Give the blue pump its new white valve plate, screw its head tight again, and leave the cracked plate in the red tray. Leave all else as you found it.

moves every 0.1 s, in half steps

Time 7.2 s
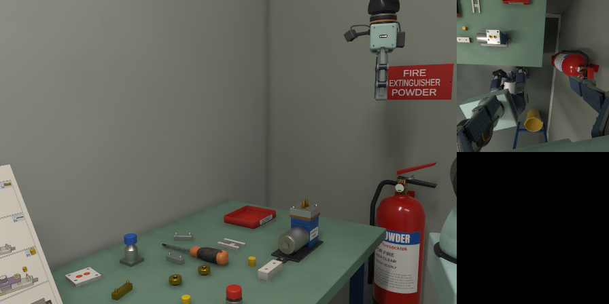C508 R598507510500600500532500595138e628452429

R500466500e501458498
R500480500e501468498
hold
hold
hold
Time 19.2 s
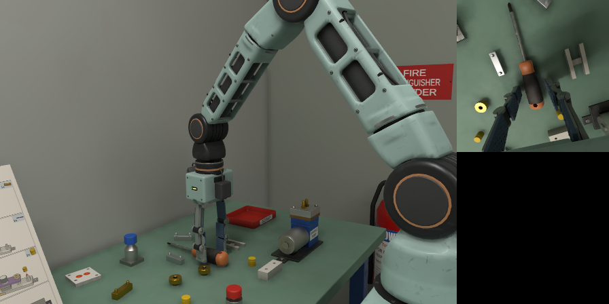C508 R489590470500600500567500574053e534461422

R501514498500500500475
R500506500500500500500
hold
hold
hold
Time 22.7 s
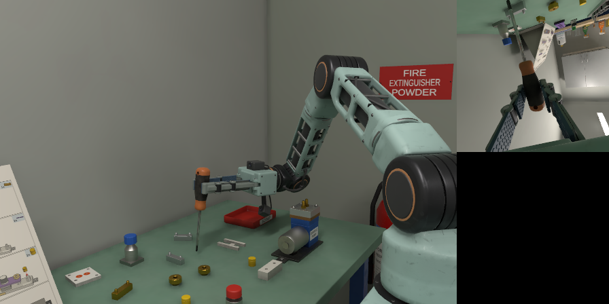C508 R485555483416494446554500416032e559494465

hold
hold
R500502500
R498506499
R498510499e511508504
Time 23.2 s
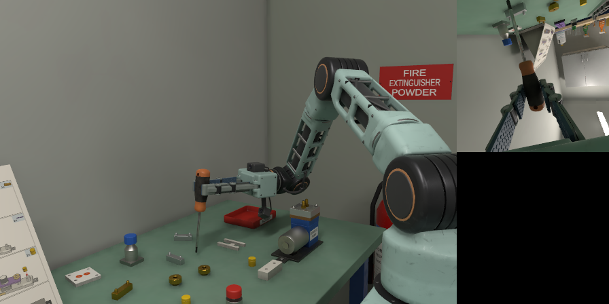C508 R485557483416493446554500416032e560495465

R500512500e517510506
R502510501e515508506
R500510500e509508505
R500512500
R500500500
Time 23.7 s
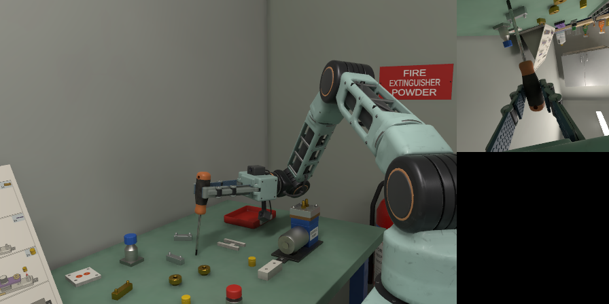C508 R485558483416492446554500416032e563497467

hold
hold
R500500500
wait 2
R500502500
R498506499
R498508499
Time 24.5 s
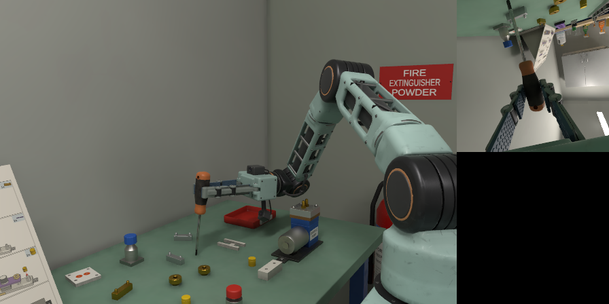C508 R485558483416493446554500416032e563497467

hold
R498508499504500495500
R496508499511500483500
R497508501517500472500
R499508502521502467500
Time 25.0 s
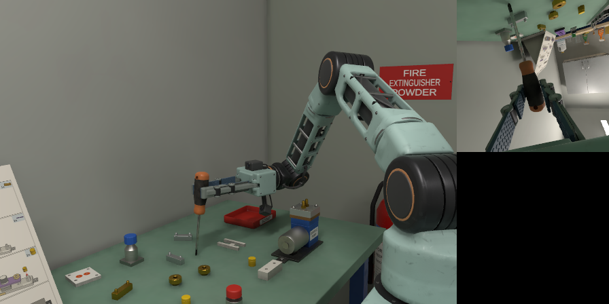C508 R485558483416504446554500416032e561491464

R499510502524502466500
R499512504524502464500
R499512504524500466500
R499512504524502464500
R497514503524502464500
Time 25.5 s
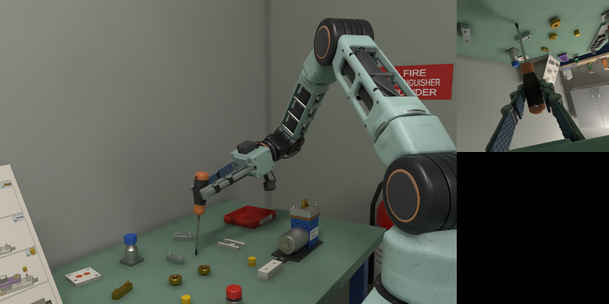C508 R485557482422538450554500416032e556476452

R497512501524502466500
R497512503522502465500
R497514503522502465504
R497514501524500466500
R498514499522500465500
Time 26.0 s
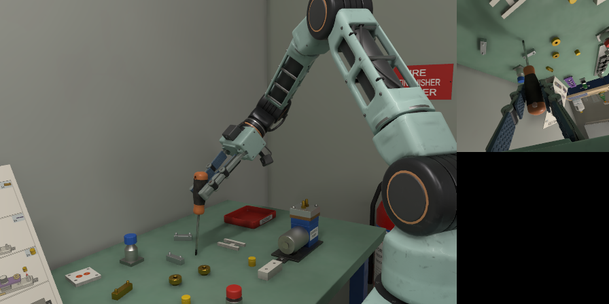C508 R484557482438568460554500416031e550465439

R496514500522502465500
R496514500522502465500
R496516499522500465500
R496516499522500465500
R496518499522502465500
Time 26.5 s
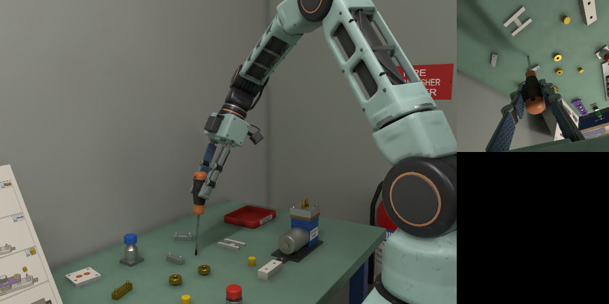C508 R483557482462589476554500416031e543460427

R496518499522500465500
R494518498522500465500
R495518496519500467500
R497520497516500474500
hold
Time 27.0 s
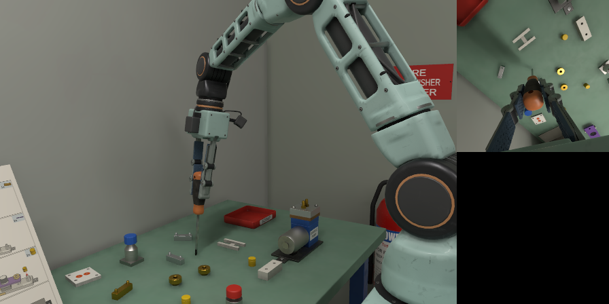C508 R483557482487599493554501416031e536458418

hold
hold
hold
R498518499499500497490
hold
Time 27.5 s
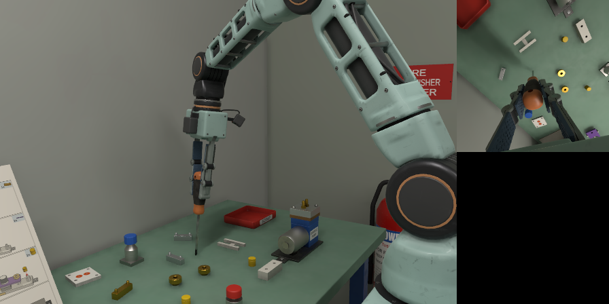C508 R483557482489599494554501416031e536458418

hold
hold
R499514497
R499502497
R503490497501502498500
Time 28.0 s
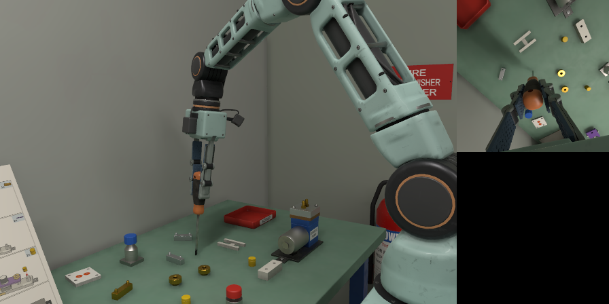C508 R483556482490599494554500416030e536458418

R511476500501506498500
R526460504501512498500
R547448507501524498500
R566440508501534498500
R582440510501542496500
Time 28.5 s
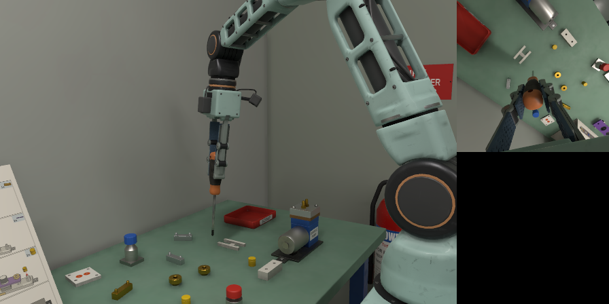C508 R495544483490599497534501406030e542454413

R590448511500544494500
R594452512500546494500
R594456512500546496500
R596460511500546496500
R599464514500546494500
